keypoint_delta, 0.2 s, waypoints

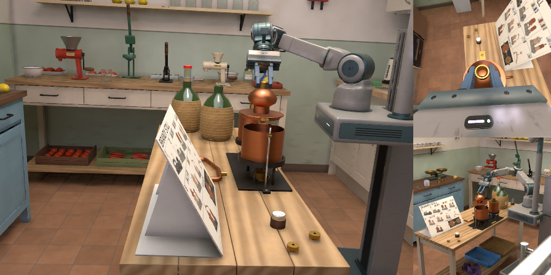R 192 137 1269, -2 71 -71, -100 0 2, 30. Base. Camera 1231, 1 25 97, 100 -5 0

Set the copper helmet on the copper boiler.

R508512508482500502541500498 B500500500
